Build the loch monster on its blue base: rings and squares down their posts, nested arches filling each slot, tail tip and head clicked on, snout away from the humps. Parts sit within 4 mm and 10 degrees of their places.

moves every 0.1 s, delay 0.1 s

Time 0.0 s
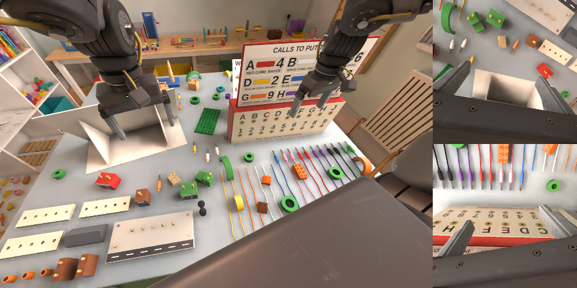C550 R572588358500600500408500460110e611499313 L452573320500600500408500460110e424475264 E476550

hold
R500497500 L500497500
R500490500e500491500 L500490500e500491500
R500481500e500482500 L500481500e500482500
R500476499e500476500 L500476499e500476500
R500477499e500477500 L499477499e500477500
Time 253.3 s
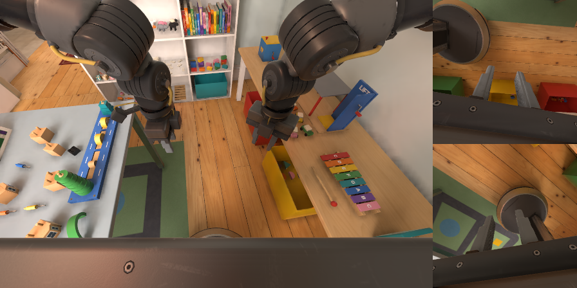C555 R529599316500600499584499446036e586506315 L461599316500600500500500600036e405506314 E500555

R500499499 B434495575
B431494576
B428494578
B428494577
B427494578
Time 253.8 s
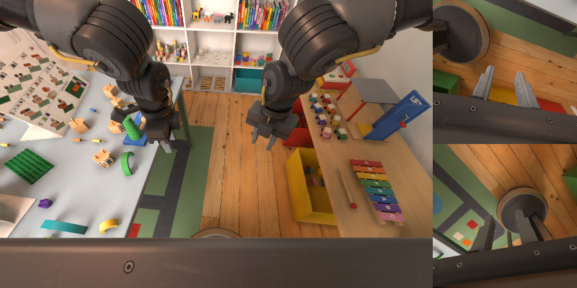C555 R529599317501600500584499446036e586506315 L461599316500600500500500600036e405506315 E500555

B426493577
B427494576
B429494572
B432494568
B436495564
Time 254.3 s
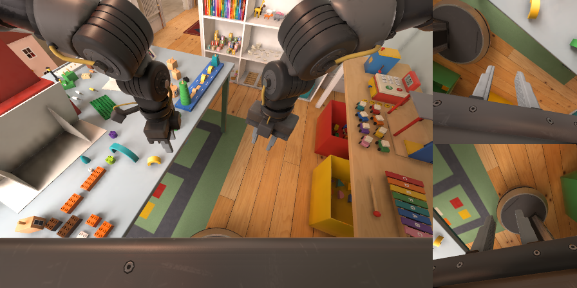C555 R529599317501600500584499446036e586506316 L461599316500600500500500600036e405506315 E500555

B440496559
B444496556
B451496550
B457497543
R501501501 B464497535
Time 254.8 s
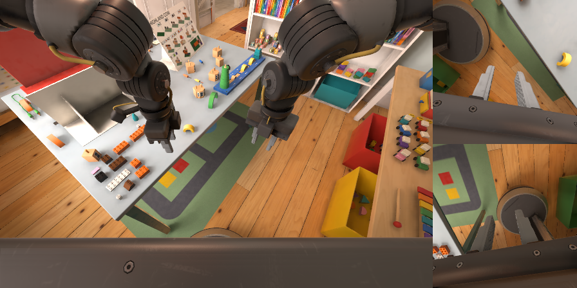C555 R529599317501600500584500446036e584506315 L461599316500600500500500600036e403506311 E500555

L502500502499500500500 B471498528
R502500501 B478498519
B485499511
L501501501 B494499503
L502501502
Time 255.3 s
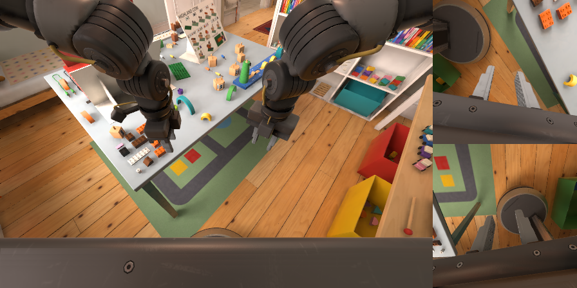C555 R529599317501600500584500446036e586506316 L461599316500600500500500600036e404507316 E500555

hold
R500501501
hold
hold
hold
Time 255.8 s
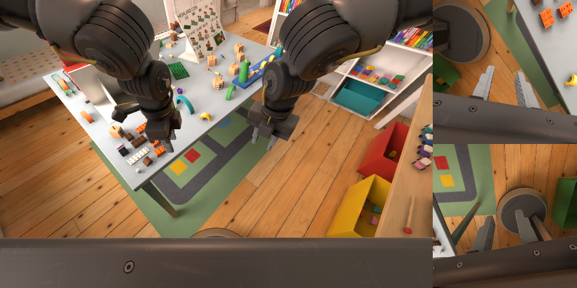C555 R529599317500600500584500446036e586506315 L462599316500600500500500600036e405507315 E500555

hold
hold
B500500502
B501500507
B502500514
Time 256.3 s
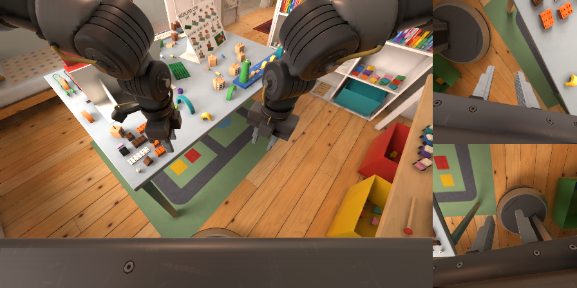C555 R529599316500600500584500446036e586506315 L462599316500600500500500600036e404507315 E500555

B503500522
R499500501 B504500529
L499500500 B505500535
B505500541
L499500499 B506500546
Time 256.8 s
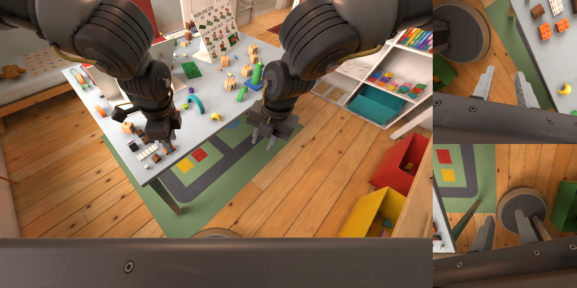C555 R529599317500600500584500446036e584506317 L462599316500600500500500600036e403507314 E500555

R499500500 B507500552
R499500500 L499500500 B508500557
B509500564
B510501568
B511501573
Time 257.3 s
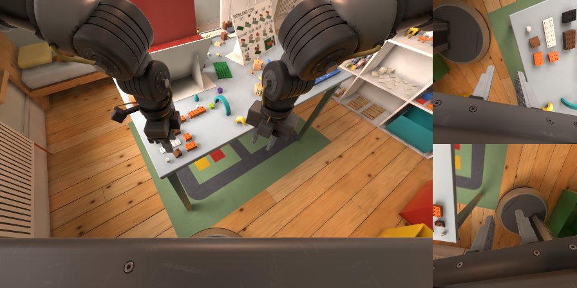C555 R529599317500600500584500446036e585506315 L461599316500600500500500600036e404507315 E500555

B511501576
R499500500 B511501580
B511501584
B512501585
L499500499 B512501588
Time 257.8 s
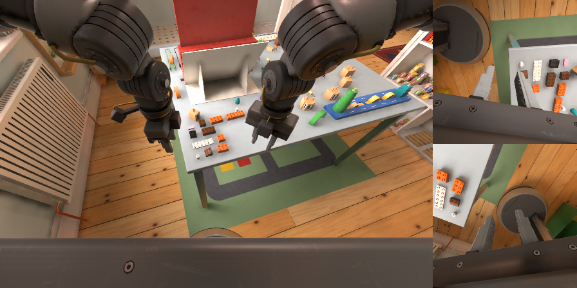C555 R529599317500600500584500446036e585506315 L461599316500600500500500600036e404507315 E500555

B512501589
B513501590
B513501591
B513501590
B512501589
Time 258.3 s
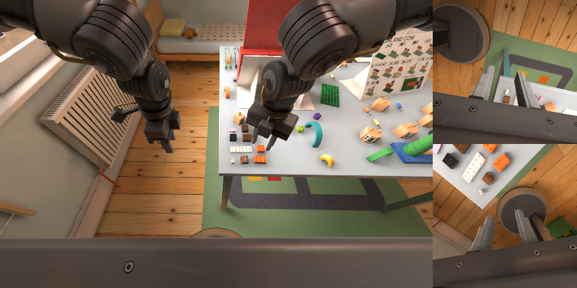C555 R529599317500600500584500446036e582506319 L461599316500600500500500600036e401507312 E500555

B512501589
B512501587
B512501585
B512501583
B511501580
